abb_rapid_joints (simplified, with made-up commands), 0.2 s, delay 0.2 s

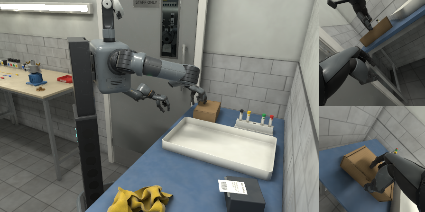R joints 71 41 -90 105 37 -89 121, 592 -66 84, 8 -3 -100, 83 -55 8, 34, tips 17 13 124, 27 83 125, 6 44 73, -13 40 65. L joints -10 51 -42 115 -13 -14 47, 450 135 -26, 34 -23 -91, -76 51 -41, 13, tips 17 -26 124, 25 -67 125, 6 -44 75, -13 -40 66. Torso joints 707. Base. Camera -192 -1267 639, 36 85 -38, 92 -38 2
T_ROB_R: MoveAbsJ [71.4,41.0,-89.9,104.7,36.6,-89.4,121.3], v10, fine, tool0;
T_ROB_R: g_MoveTo 34.4;
T_ROB_R: Set_thumb [16.9,12.6,124.0];
T_ROB_R: Set_index [26.9,83.4,124.6];
T_ROB_R: Set_middle [5.6,43.8,73.2];
T_ROB_R: Set_ring [-13.2,40.4,65.2];
T_ROB_L: MoveAbsJ [-10.4,51.4,-41.6,115.1,-13.0,-14.2,46.8], v10, fine, tool0;
T_ROB_L: g_MoveTo 12.5;
T_ROB_L: Set_thumb [16.7,-26.2,123.7];
T_ROB_L: Set_index [25.3,-66.6,125.3];
T_ROB_L: Set_middle [5.6,-43.7,74.7];
T_ROB_L: Set_ring [-13.1,-40.3,66.5];
Set_torso [706.8];
Set_base [0.0,0.0,0.0];

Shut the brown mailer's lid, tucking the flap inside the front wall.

T_ROB_R: MoveAbsJ [70.8,40.9,-86.3,101.8,44.4,-86.6,116.1], v80, fine, tool0;
T_ROB_R: g_MoveTo 34.6;
T_ROB_R: Set_thumb [17.0,12.8,124.0];
T_ROB_R: Set_index [27.0,82.0,124.3];
T_ROB_R: Set_middle [5.6,43.7,74.9];
T_ROB_R: Set_ring [-13.2,40.5,66.4];
T_ROB_L: MoveAbsJ [-10.1,51.5,-41.8,114.8,-12.7,-14.2,46.9], v10, fine, tool0;
T_ROB_L: Set_thumb [16.6,-25.8,123.6];
T_ROB_L: Set_middle [5.6,-43.7,74.6];
T_ROB_L: Set_ring [-13.1,-40.3,67.1];
